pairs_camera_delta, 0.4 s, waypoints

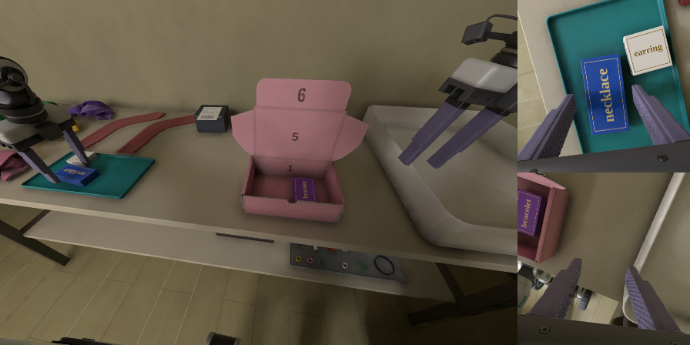R 333 -28 362, -17 71 69, 98 9 15, 60. L -549 -13 516, -20 68 71, 24 -66 71, 77. Base. Head 9 43. Camera 389, 0 -73 -68

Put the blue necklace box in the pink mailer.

R: position x=+0 y=+0 z=+0 | L: position x=+0 y=+14 z=+14 rotation rx=+0.2 ry=+0.1 rz=+0.1 | base forward=+0 left=+0 turn_left=+0.0
